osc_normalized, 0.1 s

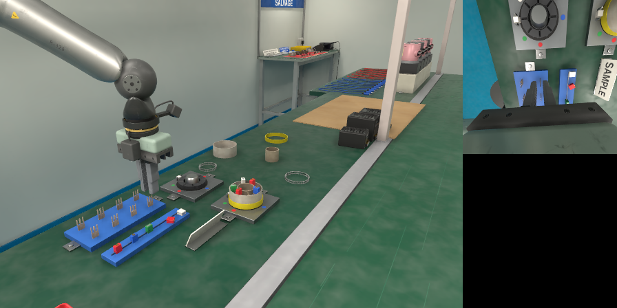R 404 -366 57, 2 1 -100, 3 -100 -1, 12. Base. Camera -23 -879 386, 76 53 -37, 57 -82 -1

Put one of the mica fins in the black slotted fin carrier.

[-0.005, 0.002, -0.004, 0.000, 0.000, 0.000, 0.78, 0.000, 0.000, 0.000]
